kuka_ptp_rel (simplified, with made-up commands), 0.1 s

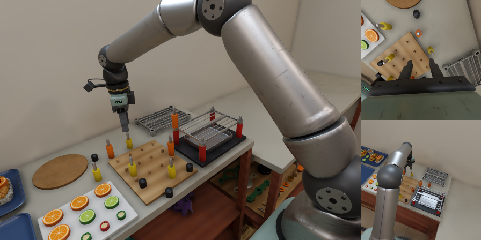R joints -7 35 9 80 -5 66 -43, 616 136 124, 0 0 -100, 87 -49 -1, 44. Torso joints 485. Base. Camera 0 391 471, 69 -55 -47, -65 -76 -5

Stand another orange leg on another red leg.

PTP_REL {A1 -1.49, A2 2.47, A3 0.02, A4 -3.39, A5 -0.30, A6 0.93, A7 1.28}
